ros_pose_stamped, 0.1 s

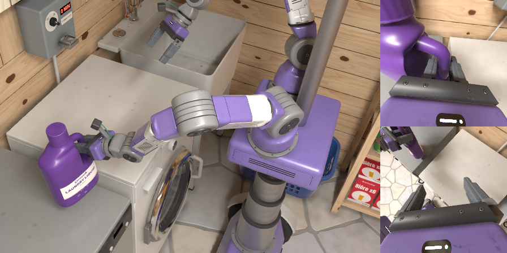R 491 4 352, 40 50 -77, 78 -63 0, 94. L 578 378 204, 91 -5 -40, -8 -99 -6, 30. Camera -48 1140 1206, 24 -68 -69, -92 -39 7
right_pose: {position: {x: 0.4907, y: 0.0040, z: 0.3525}, orientation: {x: -0.847, y: -0.407, z: -0.308, w: 0.146}}
right_gripper: {position: 0.0940}
left_pose: {position: {x: 0.5776, y: 0.3776, z: 0.2040}, orientation: {x: -0.836, y: 0.051, z: -0.547, w: 0.004}}
left_gripper: {position: 0.0305}

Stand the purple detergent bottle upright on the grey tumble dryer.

right_pose: {position: {x: 0.4894, y: 0.0029, z: 0.3529}, orientation: {x: -0.847, y: -0.407, z: -0.309, w: 0.146}}
left_pose: {position: {x: 0.5834, y: 0.4288, z: 0.2059}, orientation: {x: -0.834, y: 0.020, z: -0.549, w: 0.045}}
left_gripper: {position: 0.0000}
